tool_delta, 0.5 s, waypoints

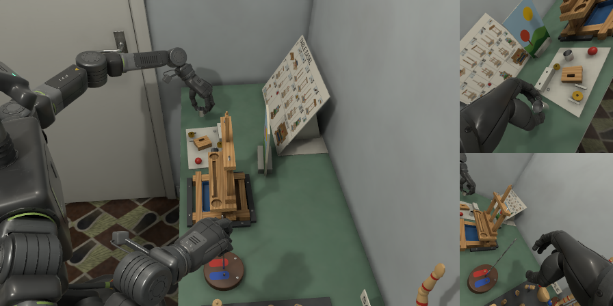R -36 711 438, 28 91 32, 59 -42 68, 46, tips 15 16 124, 24 77 125, 6 77 125, -10 40 66, -21 39 59. L -115 943 1195, -1 100 -1, -92 -1 40, 22, tips 15 -27 124, 24 -65 125, 7 -63 125, -10 -43 56, -22 -41 51. Base. Camera 1021, 0 71 71, 100 0 0

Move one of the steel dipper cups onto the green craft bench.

R500500500500500500499t500500500i500500500m500500500r500500500l500500500 L465530504500500476486t501485496i499507498m500506498r500500500l500500500 B500500500
